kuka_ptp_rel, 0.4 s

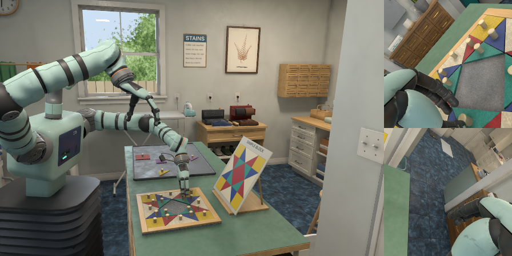R joints 143 83 -100 95 -120 109 -158, 499 -310 1286, 0 0 -100, 94 -34 0, 81, tips 13 -10 103, 18 89 104, 3 90 105. L joints 93 29 -80 66 116 -49 -7, 595 -59 938, 4 -5 -100, -36 93 -6, 18, tips 13 -24 104, 20 -54 105, 6 -55 105. Torso joints 232. Base. Camera 693 -1074 1447, -6 97 -23, 100 7 1

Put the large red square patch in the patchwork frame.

R: PTP_REL {A1 0.01, A2 -0.04, A3 0.00, A4 -0.07, A5 0.00, A6 0.01, A7 -0.04}
L: PTP_REL {A1 1.61, A2 0.57, A3 -0.52, A4 0.39, A5 1.51, A6 -0.55, A7 0.46}
